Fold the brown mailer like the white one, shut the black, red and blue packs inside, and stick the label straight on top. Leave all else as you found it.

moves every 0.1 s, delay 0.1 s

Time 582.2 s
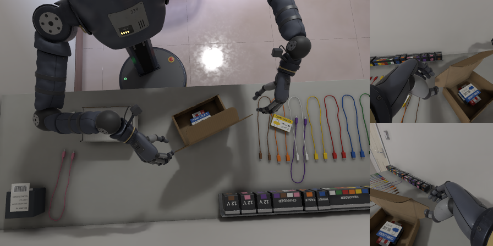C581 R486684257562577512540482410031t515524624i521570626m504570626r488571622l473573609e375688285 L571688299446579470468514594032t515477624i521430625m504430625r487429622l473427609e579668414

R501512482510498497500 L503497485500485509500
R501507490 L501498491
hold
R500500501500500500500 L501500501500499500500
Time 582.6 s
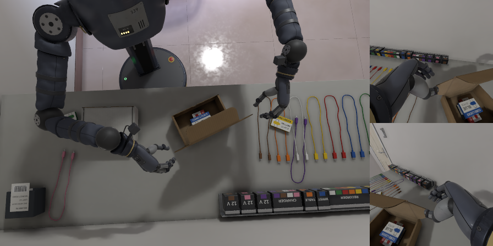C581 R487687252564574520541489409031t515524624i521570626m504570626r488571622l473573609e375689285 L572687294444574463455511589032t515477624i521430625m504430625r487429622l473427609e579669413

L501500501
hold
hold
hold
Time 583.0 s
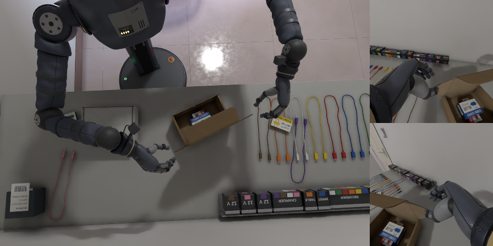C581 R487687253564574520541489409031t515524624i521570626m504570626r488571622l473573609e375689285 L572687295444574462454511588032t515477624i521430625m504430625r487429622l473427609e579669413

R499499501
R498499502
hold
hold
hold
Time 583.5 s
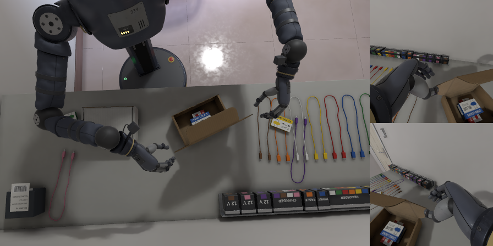C581 R486687253564574520541489409031t515524624i521570626m504570626r488571622l473573609e375689285 L572687295444574462454511588032t515477624i521430625m504430625r487429622l473427609e579669413

R512514505500499501500t500504500i500495500m500494500r500495500l500496500 L489515494t500495500i500505500m500505500r500505500l500505500
R523529509500498500500i500494500 L478529488
R527535511t500504501i500494500m500494500r500494500l500495500 L475535487t500495500i500505500m500505500r500505500l500505500
R522529509t500504500i500496499m500496499r500495500l500495500 L479529489t500496500i500505500m500505500r500505500l500505500
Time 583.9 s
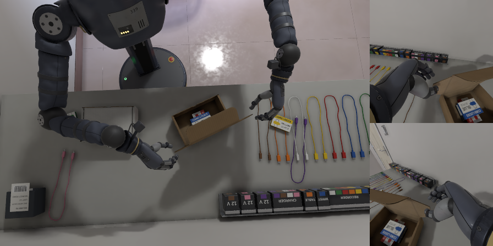C581 R492695256564574522543489410023t515527624i521565626m504565626r488566622l473570609e380694287 L566694292444574463454511588023t515473624i521434625m504434625r487434622l473432609e579672411

R513517506t500504500i500497500m500497500l500495500 L487517494t500498500i500502500m500501500
Rt500506498i500496499m500498499 Lt500494498i500504499m500502499
Rt500502500i500499500m500499500 Lt500498500i500501500m500501500
Rt500505498i500497499m500498499r500494500l500494500 Lt500495499i500504499m500502500r500505500l500505500
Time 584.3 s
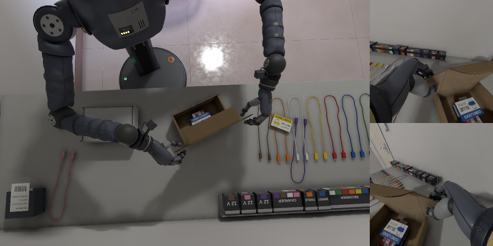C581 R497701258564574522543489410014t515533624i521560625m504562625r488562622l473564609e382697288 L562701289444574462454511588015t515468624i521438625m504437625r487438622l473436609e578674409

Rt500500501i500498501m500497501r500496500l500496500 L500500500t500501501i500502500m500502500r500504500l500503500
Rt500503500i500496500m500496500r500494500l500494500 Lt500497500i500504500m500505500r500506500l500505500
Rt500501501i500496500m500496500r500494500l500494500 Lt500498501r500506500l500505500
Rt500503501i500494500m500495500 Lt500497500i500504500m500504500l500505500
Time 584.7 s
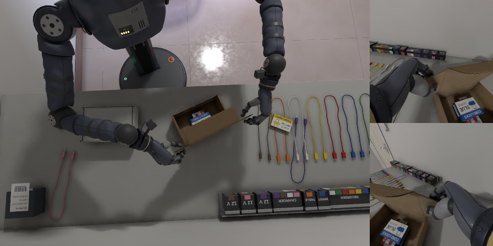C581 R497701257564574522543489410008t515535624i521557625m504558625r488557622l472559609e382697288 L562701289444574462454511588010t515466624i521441625m504441625r487443622l472440609e578674409

Rt500503500m500495500r500495500l500495500 Lt500496500i500504500m500505500r500505500l500505500
Rt500505500i500495500m500495500 Lt500495500i500504500m500505500l500504500
Rt500506500m500496500 Li500504500m500505500
Rt500506498i500496498m500499499r500496499l500496500 Lt500498500i500502500m500501500l500503500
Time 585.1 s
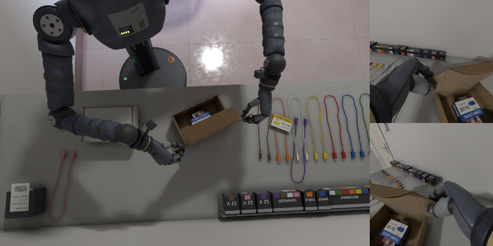C581 R497701257564574521543489410001t515537625i521553626m504553625r488552622l472553610e382697288 L562701289444574462454511588001t515462625i521446625m504446625r487448622l472446609e578674409

Rt502515494i499491496m500498498 Lt501489496i500505498m500502499r501503499
Rt503524489i498487494m500495497r501496498 Lt502479491i499509495m500504497r501504498
Rt503525488i498486494m500495497r501496498 Lt503476488i499512494m500506496r501505498
Rt503524489i499485494m501494497 Lt502478490
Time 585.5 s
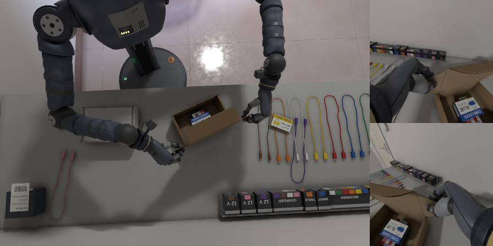C581 R497701258564574522543489410000t515540624i519553625m504552624r488550622l472549610e382697288 L562701289444574463455511588000t516459624i521446625m504447625r488449622l472449609e578674409

Lt502478490i499514495m501507497l500501500
Rt502523490i500484493
Li499514494
hold
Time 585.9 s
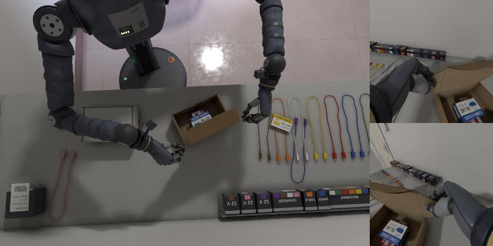C581 R497701258564574522543489410000t515540624i518552625m505552624r488550622l472549610e382697288 L562701289444574462454511588000t516460624i520447625m504448625r488450622l472450609e578674409

R499500501500501501500 L500500501500498500500
R499501503500507501500 L499500502501493500500
R499501505500514500500t502522491m500496498 L497500504501487500500t501478491i499513495
R498501507500517500500 L496500505500483500500
